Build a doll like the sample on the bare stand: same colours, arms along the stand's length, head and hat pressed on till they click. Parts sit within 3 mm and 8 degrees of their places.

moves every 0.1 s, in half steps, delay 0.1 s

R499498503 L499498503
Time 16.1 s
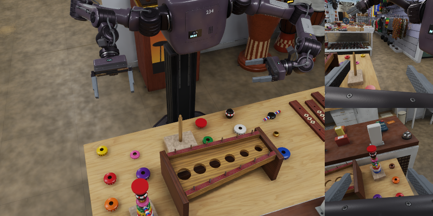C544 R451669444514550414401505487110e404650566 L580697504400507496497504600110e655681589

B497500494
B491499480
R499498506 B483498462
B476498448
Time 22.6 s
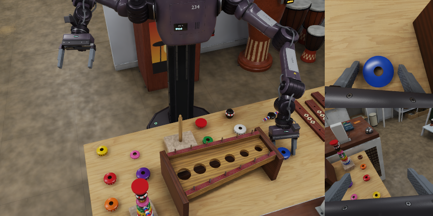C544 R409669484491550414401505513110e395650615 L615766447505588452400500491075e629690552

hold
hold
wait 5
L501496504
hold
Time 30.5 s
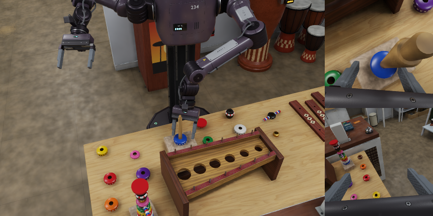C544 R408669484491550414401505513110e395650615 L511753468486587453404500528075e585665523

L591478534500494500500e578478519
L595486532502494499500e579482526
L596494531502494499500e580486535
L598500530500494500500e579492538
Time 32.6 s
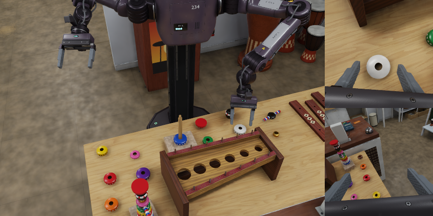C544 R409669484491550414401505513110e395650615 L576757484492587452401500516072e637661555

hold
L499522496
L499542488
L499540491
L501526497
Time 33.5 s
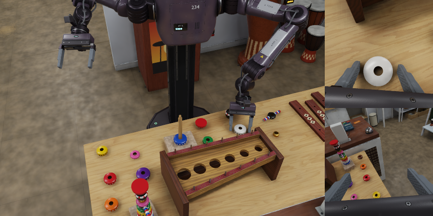C544 R409669484491550414401505513110e395650615 L575766482493587452401500516072e635665552

hold
hold
hold
hold
hold
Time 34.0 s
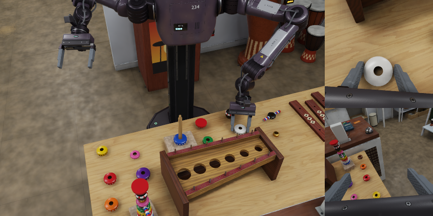C544 R409669484491550414401505513110e395650615 L575766482493587452401500516055e635665552

hold
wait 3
L489474498
L475446495500502500500
L459426489500504500500
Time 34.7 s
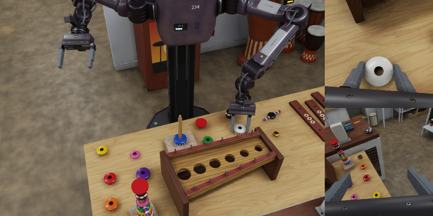C544 R409669484491550414401505513110e395650615 L575764482492587452401500516054e635664552

L445420487500504500500
L437418485500504500500e462460463
L434422485500504500500
L431426484500506500500
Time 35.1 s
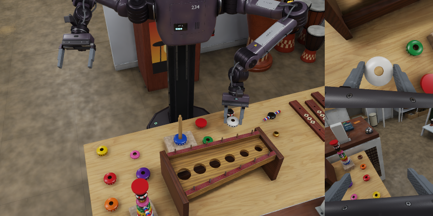C544 R409669484491550414401505513110e395650615 L563747479491587452402500519054e630657546

L427428482500506500500
L424430481500504500500
L423434483500504500500
L420438482500506500500
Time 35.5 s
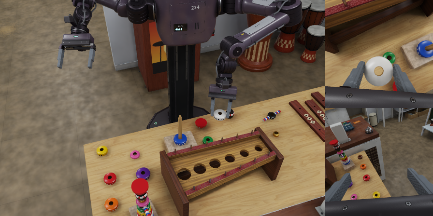C544 R409669484491550414401505513110e395650615 L547731475489588453403500522054e619650538

L419442480e430468468
L415446478498504501500e422468471
L410454479498506501500
L409468480
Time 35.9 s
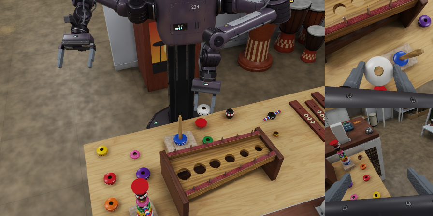C544 R409669484491550414401505513110e395650615 L528719470488588453403500526054e603643531

L414482481500504500500
L431498484
L453506488498502501500
L479506495
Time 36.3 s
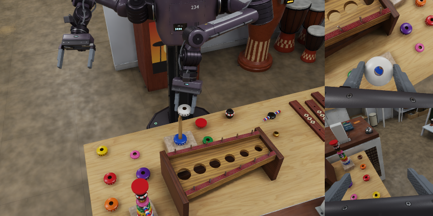C544 R408669484491550414401505513110e395650615 L509715465487588454404500529054e586641527

hold
hold
L502498503
L501500504
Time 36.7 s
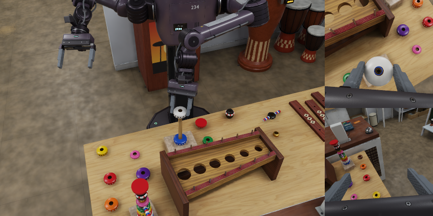C544 R409669484491550414401505513110e395650615 L507716464486587453404500529054e583642526

L499506503
L501514502
L504520502
L504524502
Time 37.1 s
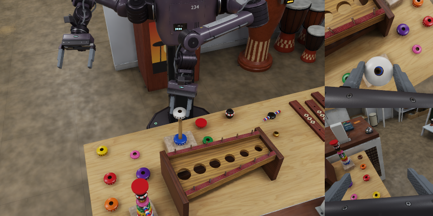C544 R408669484491550414401505513110e395650615 L506718464486587453404500529054e583643526

L502530503
L501536502
L501554502
L501570502
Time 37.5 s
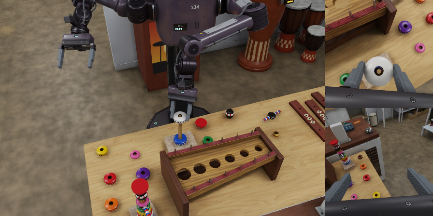C544 R409669484491550414401505513110e395650615 L506724464486587454404500529054e583647525

L503580501
L503580501
L501578502
L501574502e486538497
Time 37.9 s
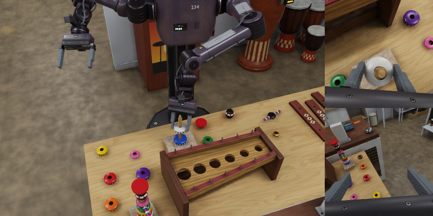C544 R409669484491550414401505513110e395650615 L506742464486587454404500529054e581656523

L502550503e486522497
L502522503500500500518e493512500
hold
hold
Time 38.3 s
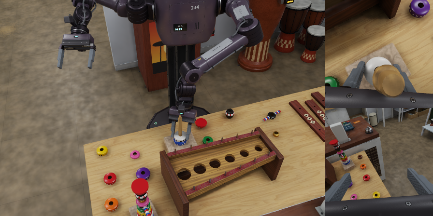C544 R408669484491550414401505513110e395650615 L506753464486587453404500529054e579661523

hold
hold
hold
L501498502
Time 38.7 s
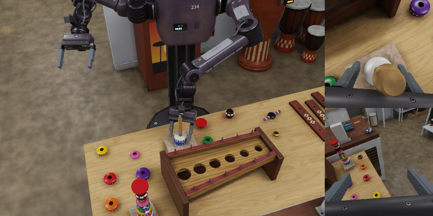C544 R409669484491550414401505513110e395650615 L506753464486587454404500529072e580662523

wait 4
L502500503
hold
L504498502
hold
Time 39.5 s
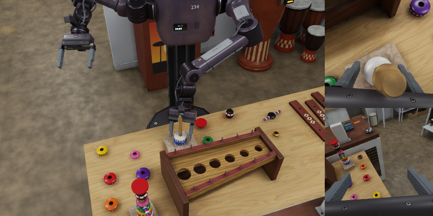C544 R409669484491550414401505513110e395650615 L506754464486587454404500529072e580662523

hold
hold
R510522486504498499500 L509474516
R518548466510498500500 L519450528
R524570450513498501500 L541438532500498500500
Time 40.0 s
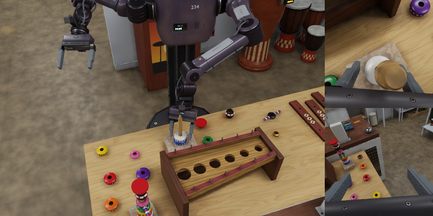C544 R409671483492551414401505513110e394650613 L507751466486587454404500529072e581660523

R528580442514496500460 L564438534500494500500
R530584438516496501460 L585450529500488500500
R530584441516496501460 L598468520503484501500
R528586442516496501500 L604486511503484501500e572484528
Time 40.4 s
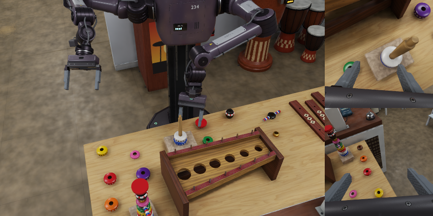C544 R414688470494560420401503510110e389652594 L520739472488587453403500524072e595652526

R527584440516496501469 L607500504502486499500
R527584440516496501500 L607510500502484499500
R528584442514496500500 L605516494502484499500
R528584442514496500500 L601520492500486500500
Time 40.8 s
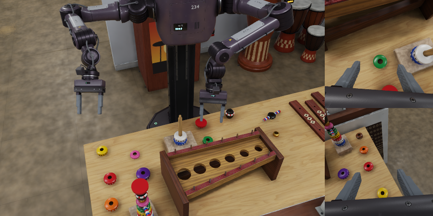C544 R420708456496570428400502508070e389664573 L543738473494588453401500513072e612651533

R527584443516496501500 L594524492500486500500
R527582443516496501500 L573522494502490499500
R527582443516496501500e547542420 L550516495e519504514
R524586443514496500500 L528508498500498500500e506498505
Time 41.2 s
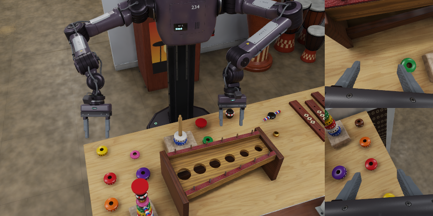C544 R426727442498578437400501504070e397677555 L562743471499588453400500503072e622654540

R524582443514496500500 Le501500502
R523582445516496501500
R523578448513496501500
R517562462507498500500
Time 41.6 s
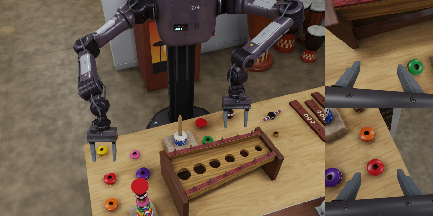C544 R431747429500585448400500501070e410684538 L566744470499588453400500502072e624654541

R510542476503500501500
R503520491
hold
hold
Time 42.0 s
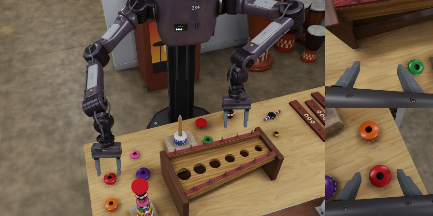C544 R434758423500588452400500500070e419687530 L566744470499588453400500502072e624653541

hold
hold
hold
R502496503
R502494503
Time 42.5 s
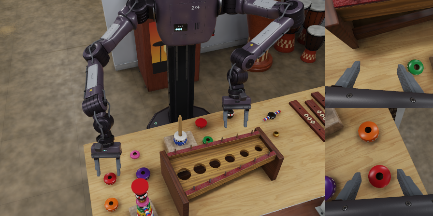C544 R434758423500587451400500500070e419687530 L566744470499588453400500502072e624653541

hold
R502496503
hold
hold
R501520502
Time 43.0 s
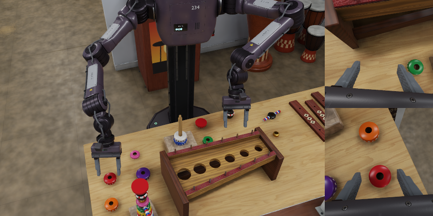C544 R434757423500587451400500500070e419687530 L566744470499588453400500502072e624653541

R501540497
R502540499
R500526500
R501512502
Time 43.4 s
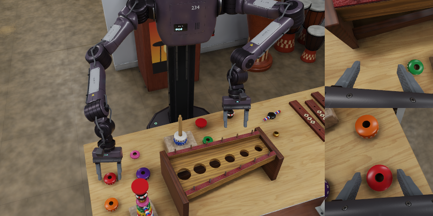C544 R434765422500588452400500500070e421689530 L566744470499588453400500502072e624653541

hold
hold
R501496504501500502470
hold
hold
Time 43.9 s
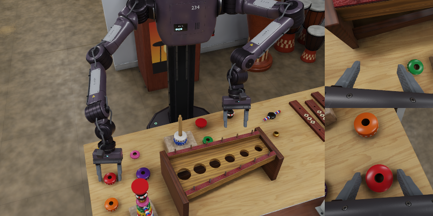C544 R434766422500588452400500500070e422690529 L566744470499588453400500502072e624653541

R502498503
hold
hold
hold
